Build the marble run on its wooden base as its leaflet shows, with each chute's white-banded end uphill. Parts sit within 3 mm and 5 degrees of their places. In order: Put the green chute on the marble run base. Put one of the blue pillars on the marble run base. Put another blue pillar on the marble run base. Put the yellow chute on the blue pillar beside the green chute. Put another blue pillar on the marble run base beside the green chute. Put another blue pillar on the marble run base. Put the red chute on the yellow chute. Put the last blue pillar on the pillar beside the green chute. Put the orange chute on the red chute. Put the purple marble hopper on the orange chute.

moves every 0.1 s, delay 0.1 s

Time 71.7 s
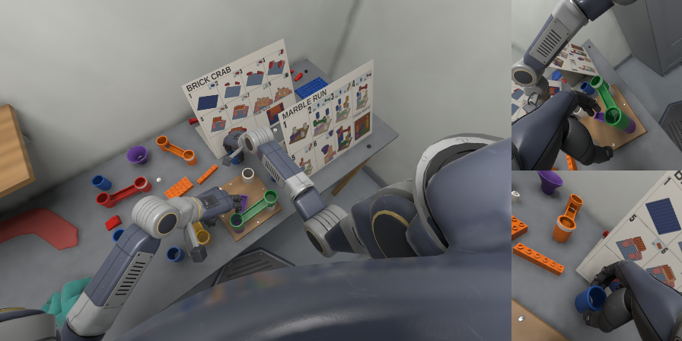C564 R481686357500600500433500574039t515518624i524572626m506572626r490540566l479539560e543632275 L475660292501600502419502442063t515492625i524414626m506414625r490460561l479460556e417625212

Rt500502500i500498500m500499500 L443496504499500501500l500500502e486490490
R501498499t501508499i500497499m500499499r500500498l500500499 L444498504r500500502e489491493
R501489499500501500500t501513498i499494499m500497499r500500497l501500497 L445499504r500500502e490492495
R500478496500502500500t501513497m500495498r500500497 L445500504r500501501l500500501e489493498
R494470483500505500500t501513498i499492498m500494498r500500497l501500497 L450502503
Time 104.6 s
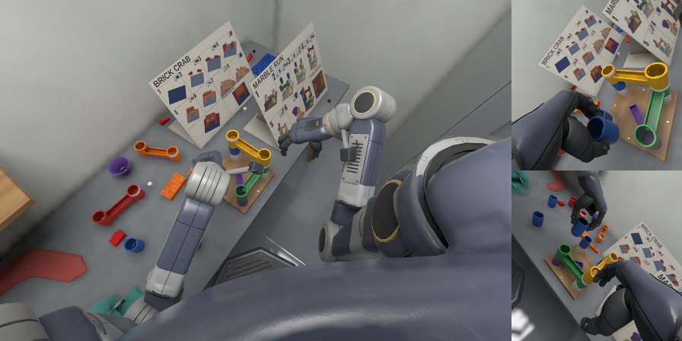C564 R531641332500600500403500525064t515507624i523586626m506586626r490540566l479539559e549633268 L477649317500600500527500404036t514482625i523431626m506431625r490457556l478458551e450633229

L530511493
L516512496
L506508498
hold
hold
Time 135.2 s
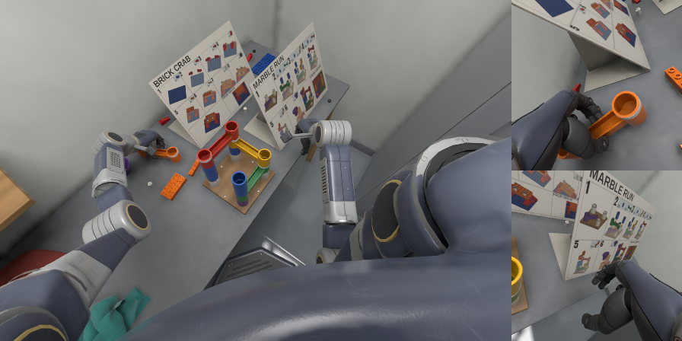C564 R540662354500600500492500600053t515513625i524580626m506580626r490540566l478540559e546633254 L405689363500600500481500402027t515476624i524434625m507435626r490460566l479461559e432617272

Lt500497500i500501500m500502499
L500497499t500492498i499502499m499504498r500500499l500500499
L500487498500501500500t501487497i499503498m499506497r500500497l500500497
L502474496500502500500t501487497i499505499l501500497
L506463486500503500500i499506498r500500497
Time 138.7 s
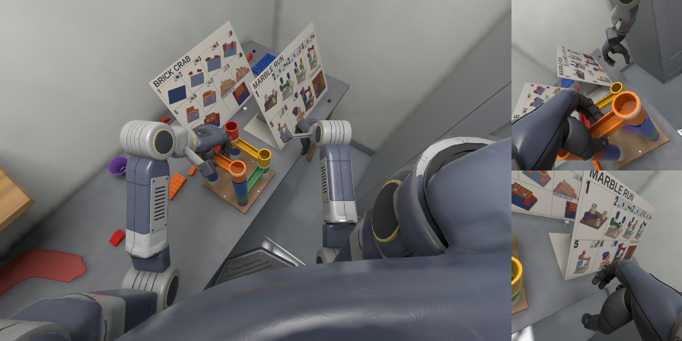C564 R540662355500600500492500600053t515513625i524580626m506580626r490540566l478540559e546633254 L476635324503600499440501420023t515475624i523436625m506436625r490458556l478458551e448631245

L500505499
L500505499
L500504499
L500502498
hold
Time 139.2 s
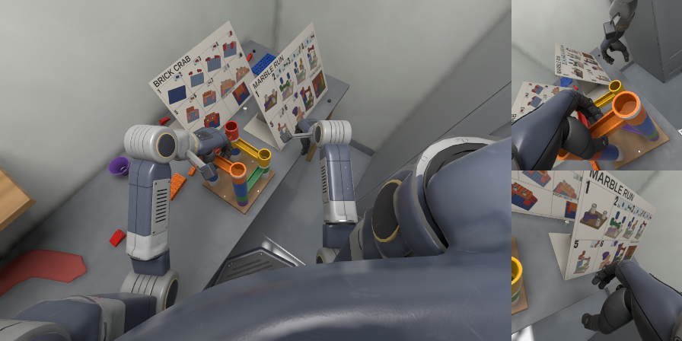C564 R540662355500600500492500600053t515513625i524580626m506580626r490540566l478540559e546633254 L476638324503600499440501420023t515475624i523436625m506436625r490458556l478458551e448631244

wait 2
Lt500494499i500503499m500503499
L499499499t501500500i500501500m500501500
Lt500501500i500498500m500498500
L500496499t500502500i500497500m500497500
L500484499t500503500i500496500m500496500
L498471500500498500500t500507500i500491500m500490500r500501502l500501501e505495519
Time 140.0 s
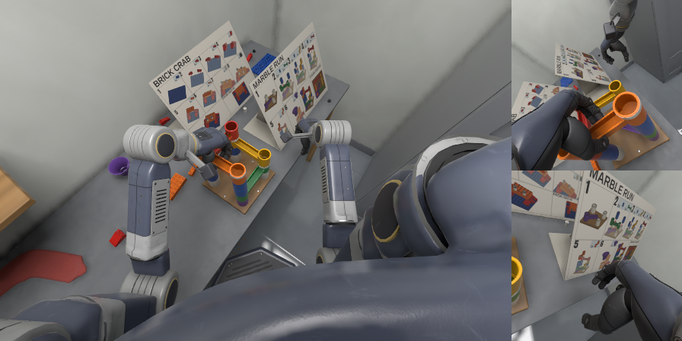C564 R540662355500600500492500600053t515513625i524580626m506580626r490540566l478540559e546633254 L476637324503600499440501420028t515477624i523433625m506434626r490458556l478458551e448631244

L487460502500490500500t500515500i500484500m500483500r500502506l501503503
L473455505500482501500t500521500i500478500m500477500r500500505l500501504
L456465508500478501500t500524500i500477500m500476500r500500503l500501503
L445481510500478500500t500515500i500484500r500500502l501501505
L439494510500478500500m500492499r500500502
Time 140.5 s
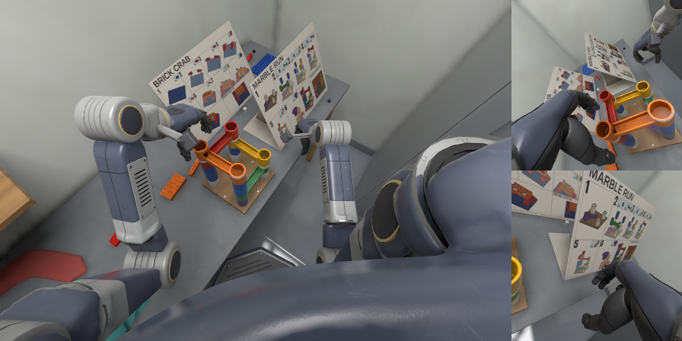C564 R539663355500600500492500600053t515513625i524580626m506580626r490540566l478540559e546633254 L461618327503600500464501407083t515503625i524405626m506405626r490459561l478460555e448627256

L438502511500478501500r500500502l501500504
L438509511500478501500r500500502
L440513512500478501500r500500502
L441517511500478501500r500500502
L442520511500478501500
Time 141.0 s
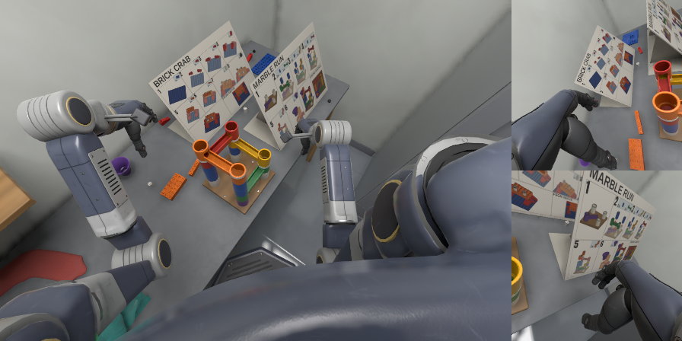C564 R540663355500600500492500600053t515513625i524580626m506580626r490540566l478540559e546633254 L428621334502600501506501400090t515506625i524401626m506400625r490459565l479461559e443626259

L443523511500478501500
L444526511500478501500
L447531510500478501500
L449535510500478501500
L453540509500478501500
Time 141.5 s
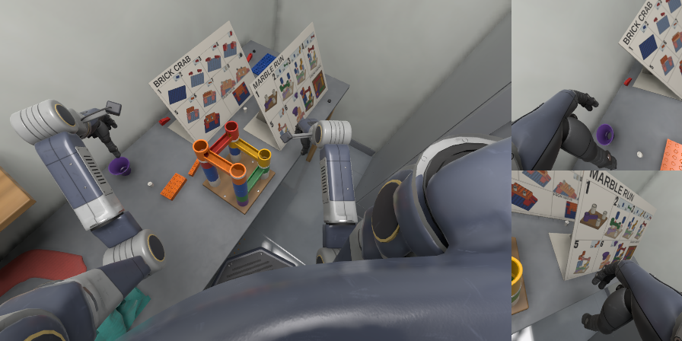C564 R540663354500600500492500600053t515513625i524580626m506580626r490540566l478540559e546633254 L397636340502600500546499411090t515506625i524401626m506400625r490459566l479461560e440626259

L458545508500478501500
L465550508500478502500
L471553506501478502500
L481554504501480501500
L489550503500482501500
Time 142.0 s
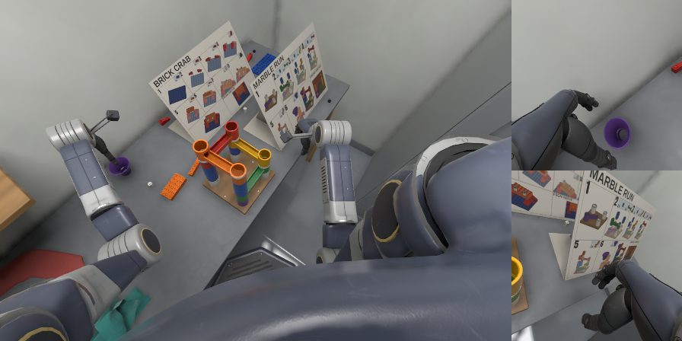C564 R540663354500600500492500600053t515513625i524580626m506580626r490540566l478540559e546633254 L376663344501600500578499438090t515506625i524401626m506400625r490459566l479461560e438624262

L496538502500487501500
L500526501501493501500
L502513500501497501500
hold
L501500499
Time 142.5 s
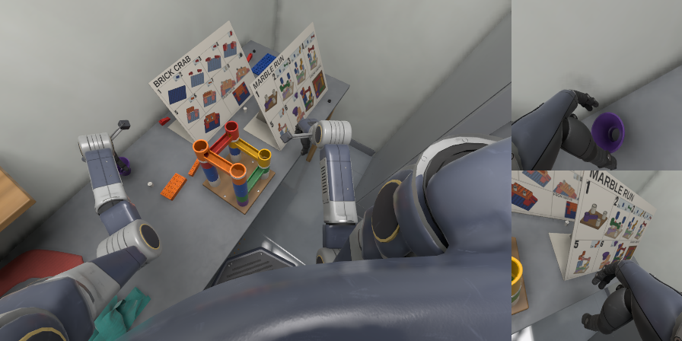C564 R540663354500600500492500600053t515513625i524580626m506580626r490540566l478540559e546633254 L374678345500600500588500452090t515506625i524401626m506400625r490459566l479461560e437623264

L500500499500500500500
hold
L500500499t500497500i500503500m500504500
L500506499t500496500m500505500
L500513499i500503499m500505500
L500517499t500497499i500503499m500505500
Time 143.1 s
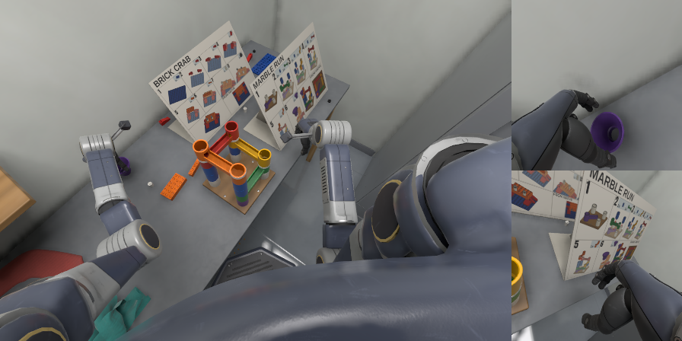C564 R540663354500600500492500600053t515513625i524580626m506580626r490540566l478540559e546633254 L374680345500600500588500452085t515503625i523404626m506404625r490459566l479461560e437623264

L500518499t500497500i500504500m500505500
L500515499t500496500i500506500m500505500
L500510499t500495500i500506500m500505500
L501505499i500505500m500505500
Lt500496500i500506500m500505500
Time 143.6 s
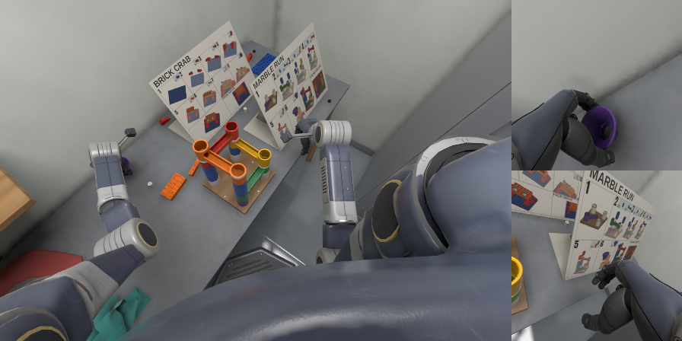C564 R540663354500600500492500600053t515513625i524580626m506580626r490540566l478540559e546633254 L374688345500600500588500452072t515498625i523411625m506411625r490459566l479461560e436623264

Lt500496500i500506500m500505500
Lt500496500i500505500m500505500
L500499499t500501500i501500500m500505500
Li500499500m500505500
Lt500501500m500505500
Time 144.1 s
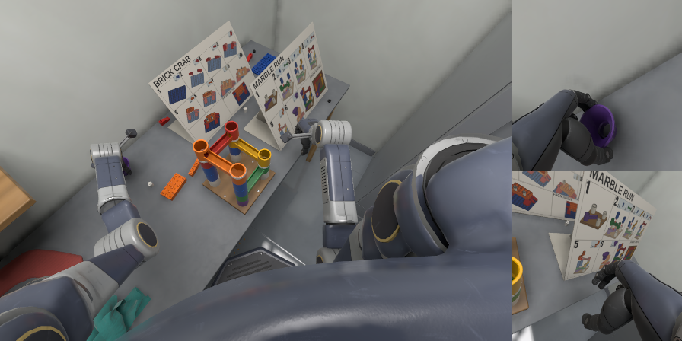C564 R540663354500600500492500600053t515513625i524580626m506580626r490540566l478540559e546633254 L374689345500600500588500452061t515494624i524417625m506419625r490459566l479461560e436623264

Lm500505500
Lt500499500i500501500m501500500
Lt500494500i500503500m500501499r500500499l500500499
Lt500491500i500504500m500502499r500500497l500500497
hold
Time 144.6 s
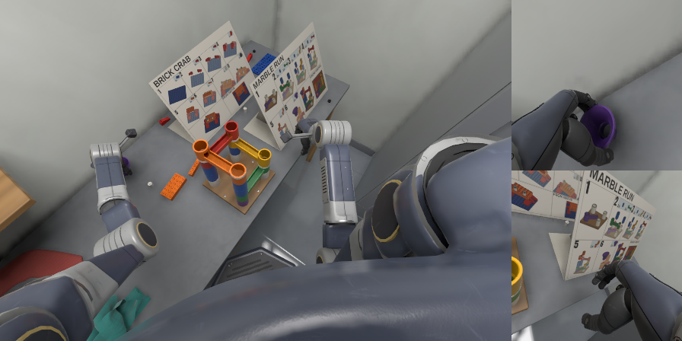C564 R540663354500600500492500600053t515513625i524580626m506580626r490540566l478540559e546633254 L374689345500600500588500452060t515495624i524417625m507422625r490459565l479461559e436623264

Lt500493500i500505500m500505499r500500497l501500497
L500497499m500506499r500500497l501499498
L501486499500501500500l501499498
L503473498500503500500r500500497l500500498
L509459493500507500500
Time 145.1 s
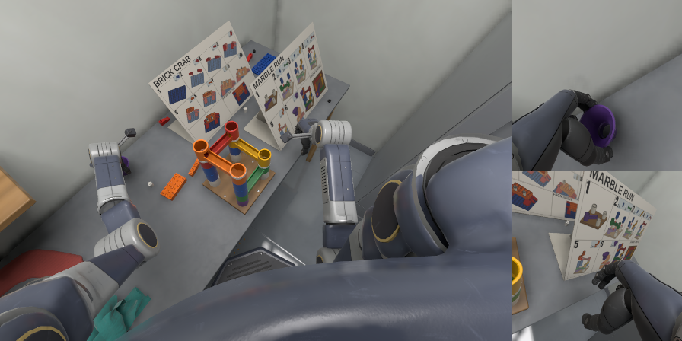C564 R540663354500600500492500600053t515513625i524580626m506580626r490540566l478540559e546633254 L374688345500600500587500452056t515492624i524418625m506423625r490459561l479460555e436623264

L516451486500510500500t501493500m500504499r500499498l500499498
L525450481500512500500
L532454477500513500500
L538459475499513499500
L541463475499512499500
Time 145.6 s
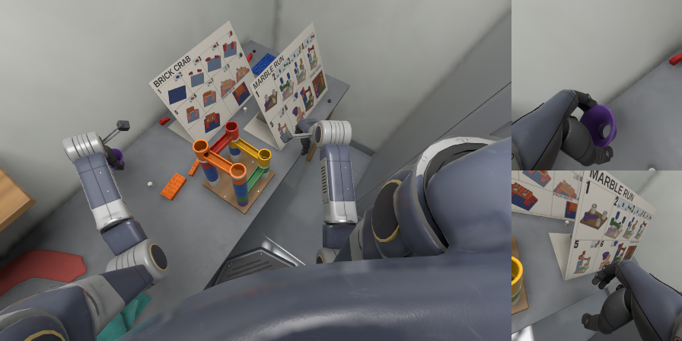C564 R540663354500600500492500600053t515513625i524580626m506580626r490540566l478540559e546633254 L384662337499600501577501436056t516492624i524418625m506424625r490458558l479459553e442629253

L544466475499512500500
L546468476499512500500
L548470477500512499500
L549472478500513499500
L551474479499513499500
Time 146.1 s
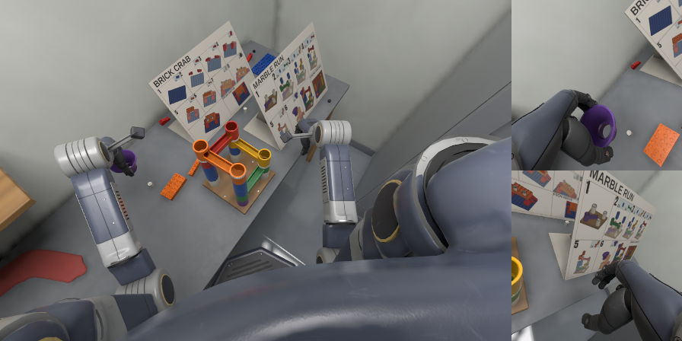C564 R540663355500600500492500600053t515513625i524580626m506580626r490540566l478540559e546633254 L408643324499600501560501420056t516492624i524418625m506424625r490458558l479459553e446632240

L552475481499512499500
L553476483499512499500
L554477484499512500500
L555478487500512500500
L556478489500512499500
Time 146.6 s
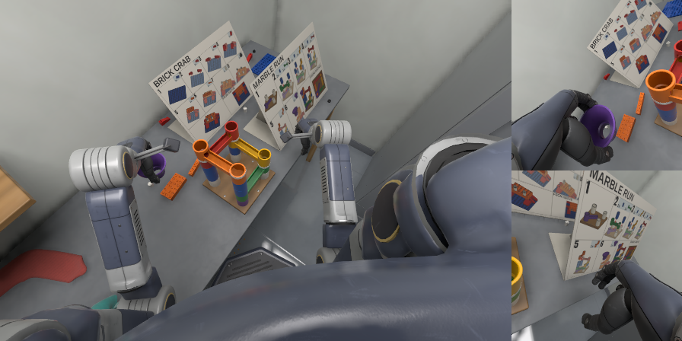C564 R540663355500600500492500600053t515513625i524580626m506580626r490540566l478540559e546633254 L436630315499600500540500408056t516492624i524418625m506424625r490458558l479459553e447633235

L557480492499512499500
L558481495499512500500
L558483499500512500500
L558485501500512499500e518492527
L553490504500511499500
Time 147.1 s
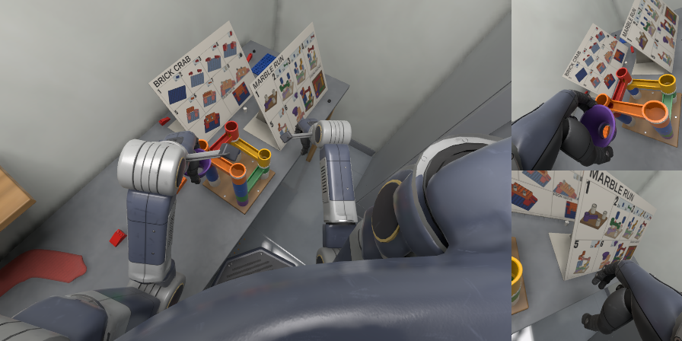C564 R540663355500600500492500600053t515513625i524580626m506580626r490540566l478540559e546633254 L468619311499600500518500402056t516492624i524418625m506424625r490458558l479459553e451631246

L546495506500510499500
L530504505500507499500
L515510503500504500500
L505508500500502500500
L501502499
